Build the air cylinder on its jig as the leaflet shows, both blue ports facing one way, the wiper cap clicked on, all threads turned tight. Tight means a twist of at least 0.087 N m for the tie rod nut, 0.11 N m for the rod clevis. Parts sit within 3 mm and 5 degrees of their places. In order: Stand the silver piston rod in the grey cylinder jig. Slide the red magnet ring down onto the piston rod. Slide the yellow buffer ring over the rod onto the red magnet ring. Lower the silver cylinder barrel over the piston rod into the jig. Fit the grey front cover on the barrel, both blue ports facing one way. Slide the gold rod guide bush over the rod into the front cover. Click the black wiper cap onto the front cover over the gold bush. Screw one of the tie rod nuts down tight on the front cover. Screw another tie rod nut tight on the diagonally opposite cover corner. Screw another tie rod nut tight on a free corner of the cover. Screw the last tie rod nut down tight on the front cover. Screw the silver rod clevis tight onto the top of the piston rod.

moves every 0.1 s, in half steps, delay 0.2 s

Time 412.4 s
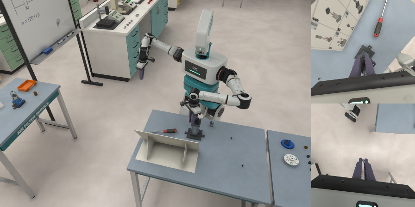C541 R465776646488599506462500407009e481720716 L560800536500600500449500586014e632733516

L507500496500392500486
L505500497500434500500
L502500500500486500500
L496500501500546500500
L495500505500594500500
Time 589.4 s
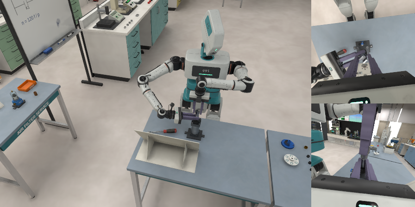C541 R572791541599514496496500400015e471754605 L569780541500600499599500486037e643724546

L500498500500390500500
L500498500500390500500
L500500500500390502500
L500500500500388502500
L500500500500388500500e503482505
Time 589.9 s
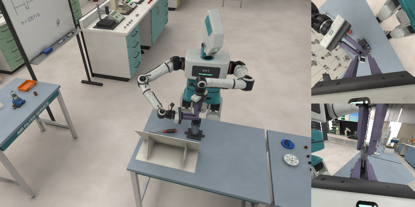C541 R572791541599514496496500400015e471754605 L569780542500600500561500580037e643721546

L500500500500390500500
L500500500500390500500
L500500500500390500500
L500500500500390500500
L500500500500390500500
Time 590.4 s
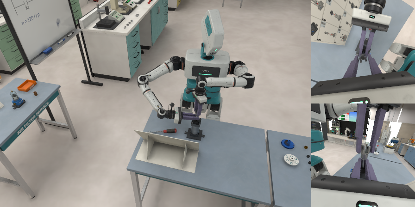C541 R572791541599514496496500400015e471754605 L569780541500600500459500591037e644717547

L500500500500390500500e500476508
L500500500500388500500
L500500500500388502500
L500500500500398500463
L500498500500438500500
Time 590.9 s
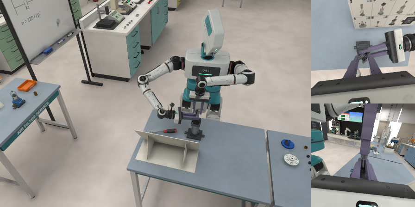C541 R572791541599514496496500400015e471754605 L569780541500600500400500508037e643711549

L500498500500478500500
L500500500
hold
hold
L500500500500510500500
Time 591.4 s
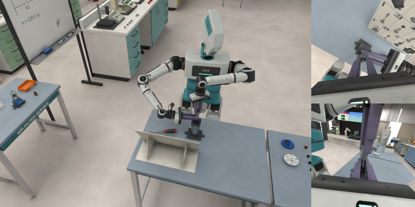C541 R572791541599514496496500400015e471754605 L569780541500600500409500459020e643709550

L500500500500550500500
L500500500500594500500
L500500500500612500500
L500500500500614500500
L500500500500616500500
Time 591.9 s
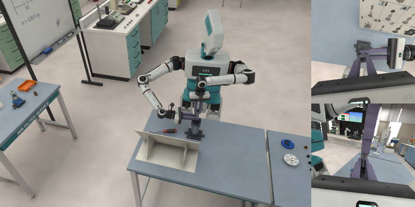C541 R572791541599514496496500400015e471754605 L569780541500600500400500508020e644711549

L500500500500616500500
L500500500500616500500
L500500500500616500500
L500500500500616500500
L500500500500616500500e499510498
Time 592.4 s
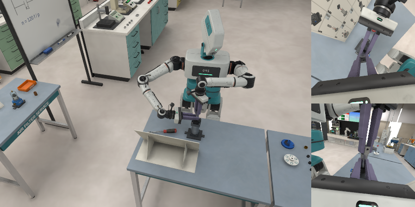C541 R572791541599514496496500400015e471754605 L569780541500600500473500596020e644718547

L500500500500616500500
L500500502500616500500
L500500502500616500500
L500500500500616500500
L500502500500616500500
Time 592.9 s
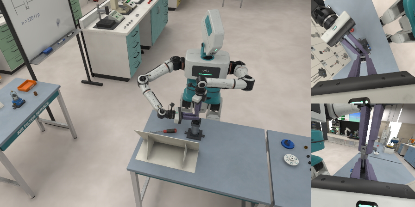C541 R572791541599514496496500400015e471754605 L569780541500600500567500574020e644721546

L500502500500616500500
L500500502500616500500
L500500502500616500500
L500502500500616500500
L500502500500608500517
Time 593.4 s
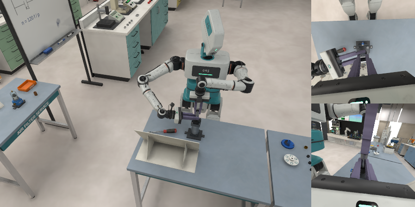C541 R572791541599514496496500400015e471754605 L569780541500600500596500473020e643725546

L500500500500566500500
L500500500500522500500
hold
hold
L500500500
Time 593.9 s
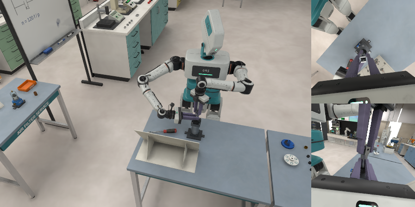C541 R572791541599514496496500400015e471754605 L569780541500600500561500421036e643727545

L500500500500500500500
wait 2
L500500500500452500500
L500500500500404500500e501486502
L500500500500390500500
L500500500500390500500
L500500498500388502500
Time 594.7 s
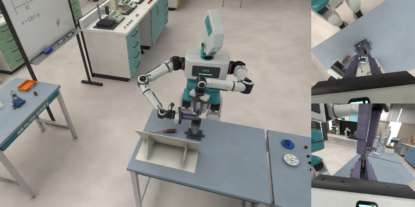C541 R572791541599514496496500400015e471754605 L569780541500600500585500448037e643726545

L500500500500388502500
L500500500500390500500
L500500500502390500500
L500500500501388502500
L500500500500388500500e503480505
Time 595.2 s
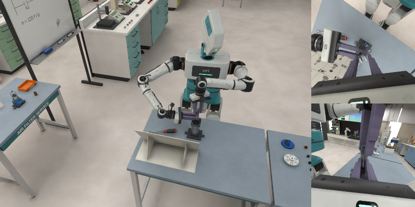C541 R572791541599514496496500400015e471754605 L569781541500600499587500549037e643723546

L500500500500390500500
L498498500500390500500
L500500500500388500500
L500500500500388500500
L500500502500390502500
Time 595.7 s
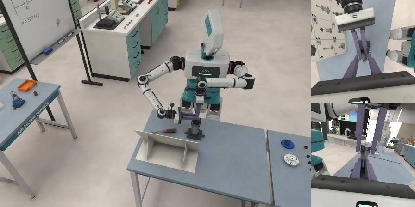C541 R572791541599514496496500400015e471754605 L569780541500600500487500599037e643718547

L500500500500390500500
L500500498500388500500
L500500500500388500500
L502500500500390500500
L500500500500390500500
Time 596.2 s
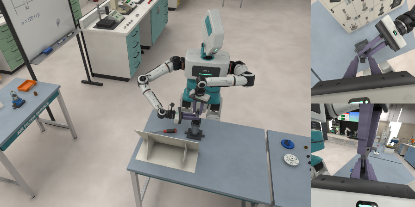C541 R572791541599514496496500400015e471754605 L569781541500600500411500546037e643714548

L500500500500388500500e500474510
L500498500500396500463
L500498500500436500500
hold
hold
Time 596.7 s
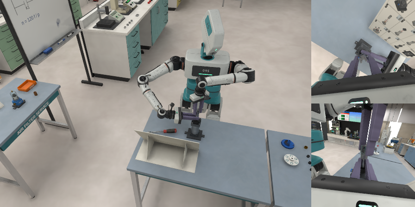C541 R572791541599514496496500400015e471754605 L569780541500600500419500441034e643708551

L500500500500508500500
L500500500500550500500
L500500500500594500500
L500500500500612500500
L500500500500616500500
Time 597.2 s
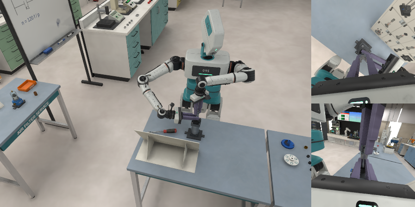C541 R572791541599514496496500400015e471754605 L569780541500600500412500452024e643709550

L500500500500616500500
L500500500500616500500
L500500500500616500500
L500500500500616500500
L500500500500616500500
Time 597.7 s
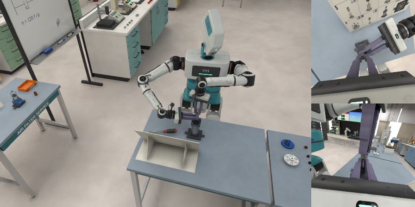C541 R572791541599514496496500400015e471754605 L569780541500600500418500557024e644715548

L500500500500616500500
L500500500500616500500e500508498
L500500500500616500500
L500500500498616500500
L500500500498616500500
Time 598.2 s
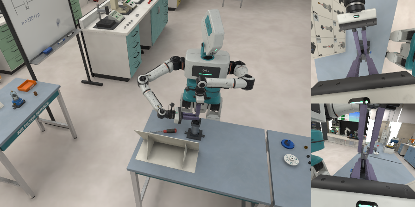C541 R572791541599514496496500400015e471754605 L569781541500600500515500599024e644720547

L500500500500616500500
L500500498500616500500
L500500500500616500500
L500500500498616500500
L500500500498616500500
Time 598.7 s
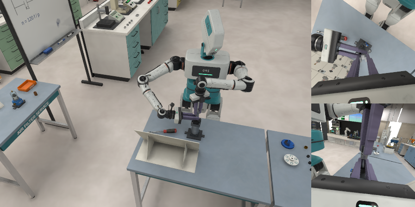C541 R572791541599514496496500400015e471754605 L569781541500600500598500519024e643724546

L500500500500616500500
L500500498500616500500
L500500500500608500512
L500500500500566500500
L500500500500522500500
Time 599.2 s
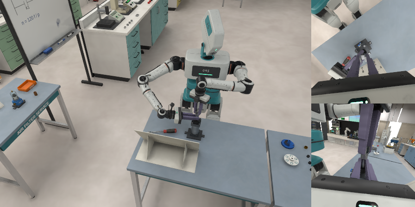C541 R572791541599514496496500400015e471754605 L569781541500600500569500427024e643727545

hold
hold
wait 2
L500500500500452500500
L500500500500404500500
L500500500500390500500e501484502
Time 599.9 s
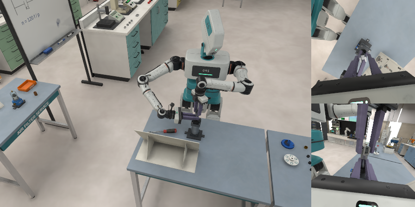C541 R572791541599514496496500400015e471754605 L569781541500600500549500413036e642727545

L498500500500390500500
L500500500500390502500
L500500500500390502500
L500500500500388500500
L500502502500388500500
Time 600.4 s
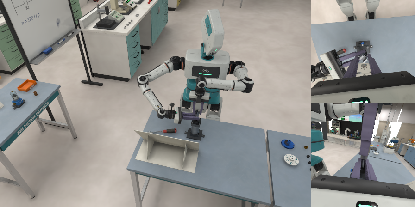C541 R572791541599514496496500400015e471754605 L569781541500600500599500489036e643724546

L500500502500390500500
L500498500502390500500
L498500500501388502500
L500502500500388502500
L500500500500390500500
